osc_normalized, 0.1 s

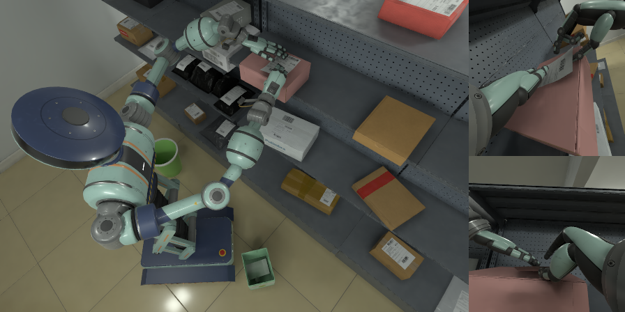R 632 348 1335, 21 91 -35, 52 20 83, 13, tips 15 25 124, 15 63 126, 6 44 70, -10 41 64. L 588 456 1283, 20 -3 -98, -96 18 -20, 28, tips 56 -104 74, 27 -143 97, 4 -151 106, -17 -145 97. Camera 527 -483 2091, -8 52 -85, 99 -3 -10

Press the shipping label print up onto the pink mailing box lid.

[0.000, 0.000, 0.000, 0.000, 0.000, 0.000, 0.74, 0.000, 0.000, 0.000, 0.000, 0.000, 0.000, 0.000, 0.000, 0.000, 0.000, 0.000, 0.000, 0.002, 0.002, -0.062, 0.000, 0.000, 0.000, 0.45, 0.000, 0.000, 0.000, 0.000, 0.000, 0.000, 0.000, 0.005, 0.006, 0.000, 0.000, 0.000]
